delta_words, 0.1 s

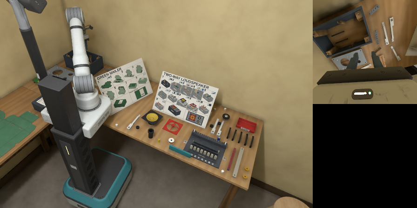R -540 941 1662, 0 100 -1, 74 -1 -67, 40. Base. Camera 2012, 3 68 73, 100 -5 0

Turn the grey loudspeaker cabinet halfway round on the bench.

R left 15 down 13 away 6 cw 10 close 10
